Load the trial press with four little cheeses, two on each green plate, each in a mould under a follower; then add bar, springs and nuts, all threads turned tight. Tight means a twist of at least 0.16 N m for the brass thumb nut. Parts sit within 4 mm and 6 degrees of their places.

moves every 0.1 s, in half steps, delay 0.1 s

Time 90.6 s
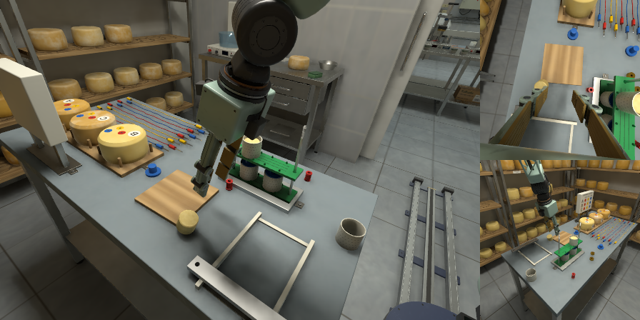C534 R492595359476596516557501582067e592427337

R463544448503498510500
R474534465502498508500
R486520485
R493512496
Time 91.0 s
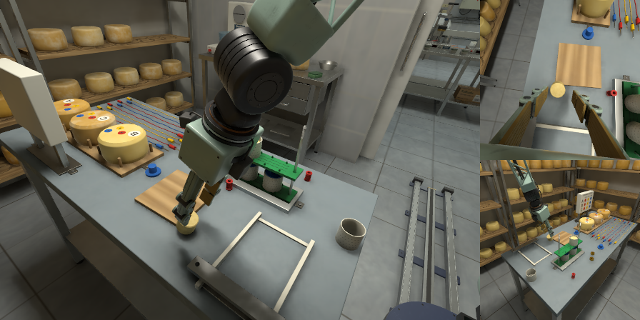C534 R485604347470594519557501582067e585434328

hold
hold
R500500500
hold
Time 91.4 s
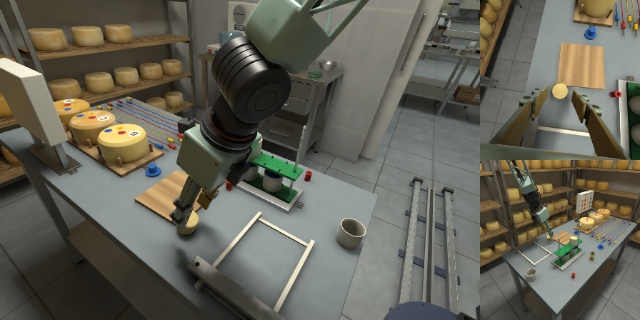C534 R484605346469593519556502582067e584435328

hold
R500504500
R499508502
R495516503
R493520504
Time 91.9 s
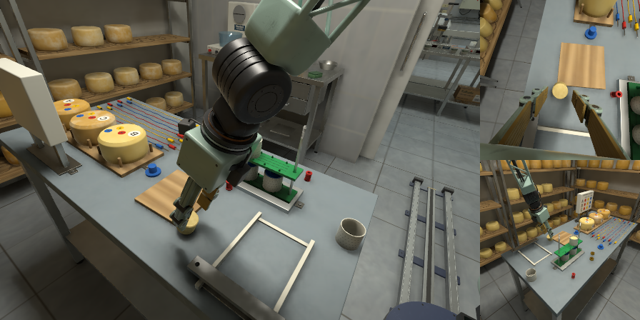C534 R484607347469593518556502583067e583436329

R493522504501502502500
R493520504
R497514503
R496508501
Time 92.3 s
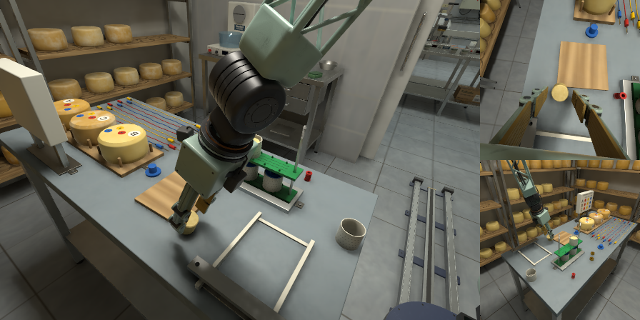C534 R482610347469593519557502582067e581439329

R498502501
hold
R500500500500500500477
hold
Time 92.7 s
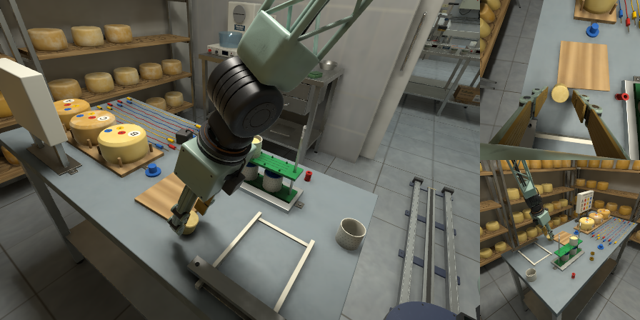C534 R482612348469593519557502582067e580440329

hold
hold
hold
hold
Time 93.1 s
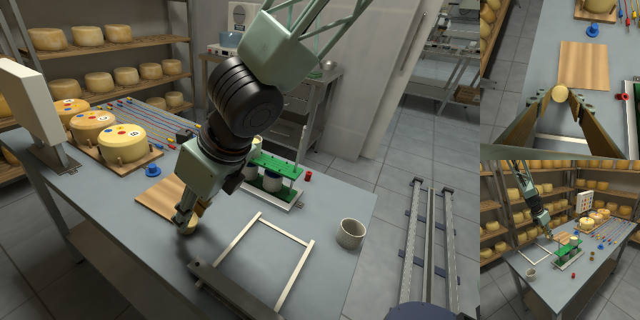C534 R482612348469593519557502582047e581440329

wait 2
R500494500
R500484500
R502464499499500498500
R508450500
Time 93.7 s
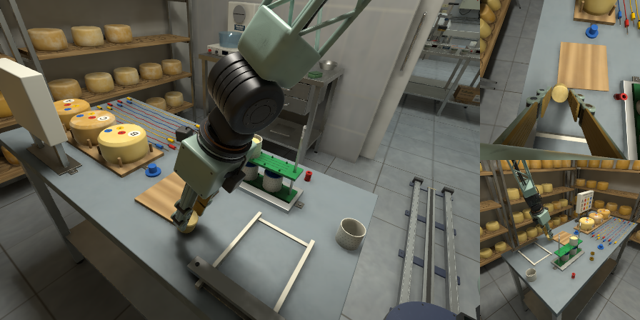C534 R482608348469593519557502582047e582437329

R525444500497500495500
R545450498496498493500
R572464498494500491500
R592480496494500491500
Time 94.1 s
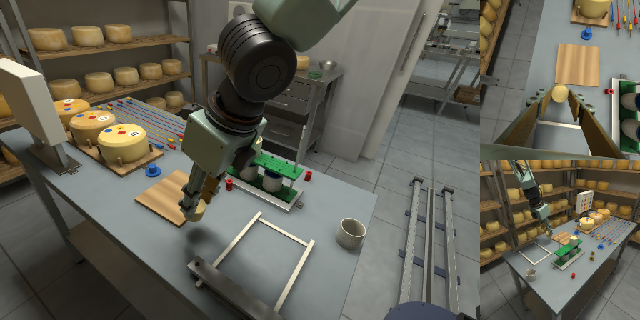C534 R488599348472594517557502582047e588431329

R605490497493500489500
R609494496494500487500
R609496496494500487500
R611498498492500486500
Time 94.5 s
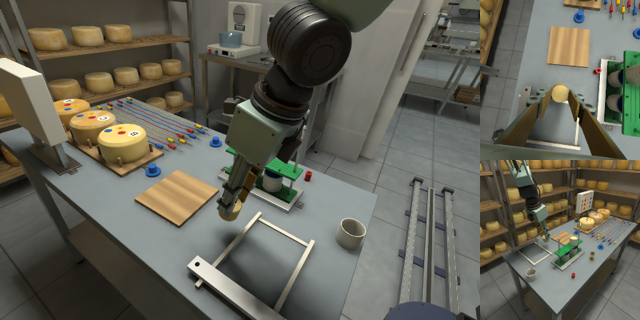C534 R512596347478597513557502582047e600418331

R613496497492500486500
R609494498492500486500
R611496496494500485500
R611498498494502485500
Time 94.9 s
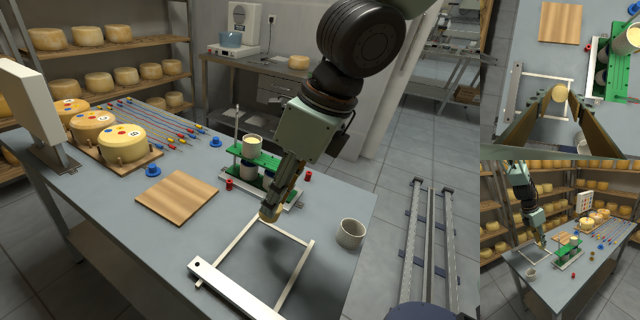C534 R535595346484598508557502582047e609411334

R611496496494502487500
R609496496493500487500
R611496496492500486500
R611498498494500485500
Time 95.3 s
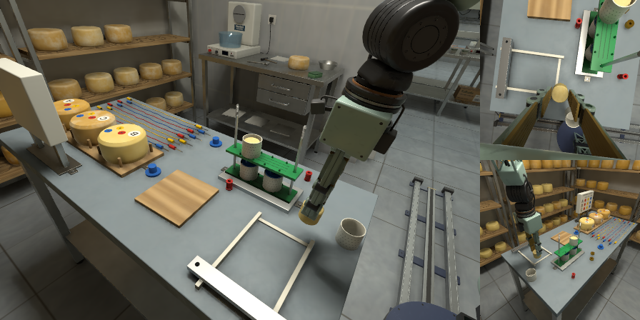C534 R558594345491599504557502582047e618404336

R603498498494500485500
R590502497494500487500
R565508497495500489500
R543512497
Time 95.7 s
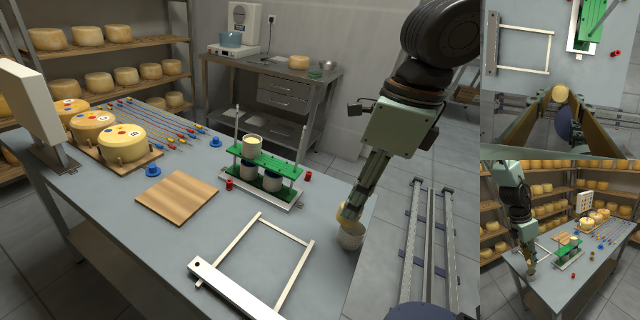C534 R577594345497600500557502582047e624401338

R519512501
R506510500
hold
hold
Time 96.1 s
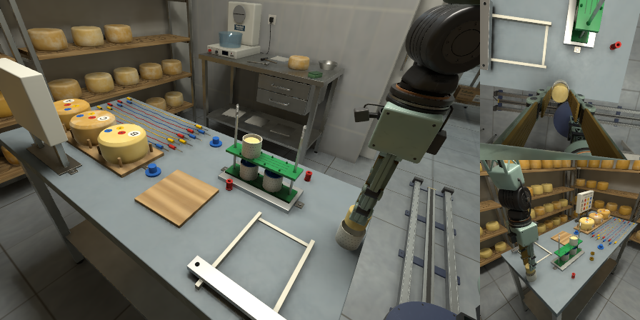C534 R579596345498600500557501582047e623402338

R500498500499500498500
hold
hold
R502500499
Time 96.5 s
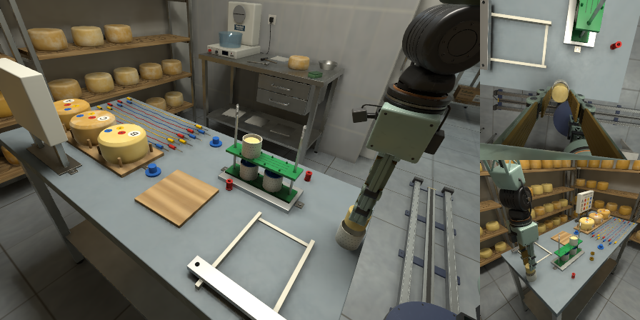C534 R579596345499600500557501582047e622402338

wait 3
R501502502
R501504502
R500510500
R502516499
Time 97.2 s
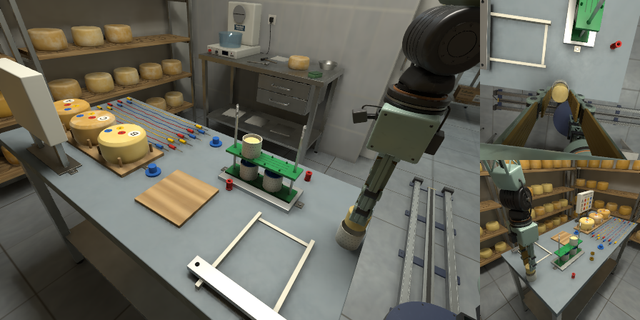C534 R579597345499600499557501582047e621403339

R500522500
R500526500
R500526500
R500524500
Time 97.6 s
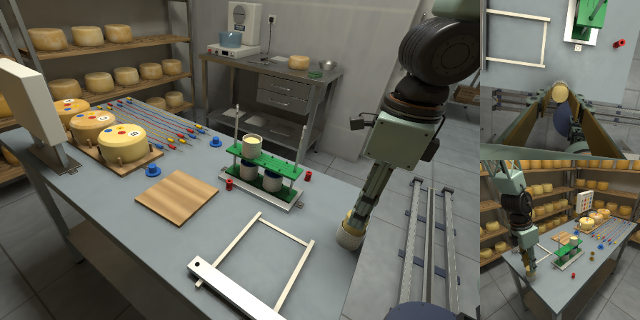C534 R579602345500600499557501582047e616406339

R500522500
R500520500
R500514500
R500508500
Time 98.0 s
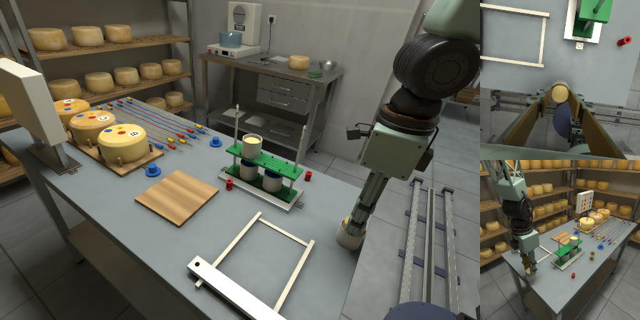C534 R579606345500600500557501582047e613409340

R500504500
R500502500500500500528
hold
hold
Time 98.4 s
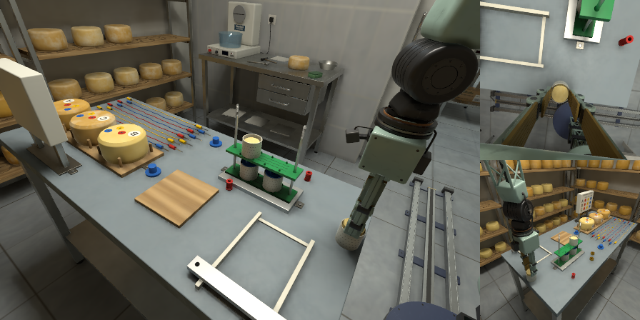C534 R579607345500600500557501582047e612409340

hold
hold
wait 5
R499500498
R499502496
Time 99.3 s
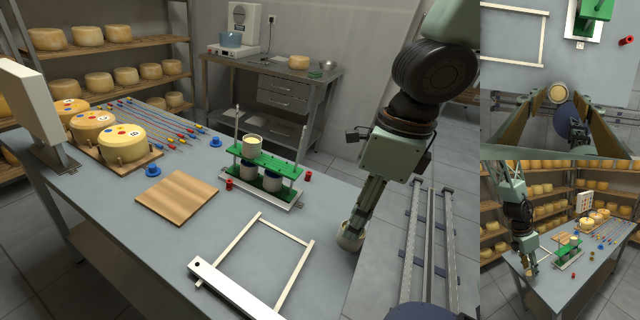C534 R579607345500600500557501582075e612409340

R498508494
R498514494
R499520496
R499520498
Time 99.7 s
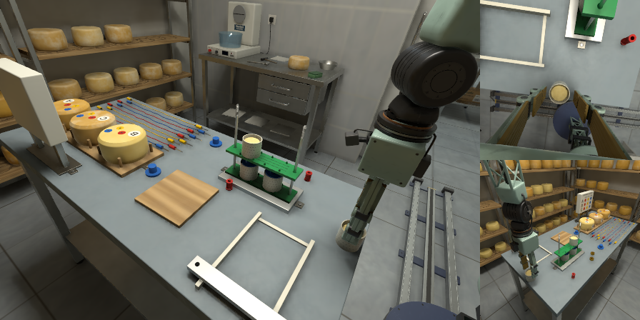C534 R579609344500600500557500582075e609411340

R500516500
R500510500
hold
hold
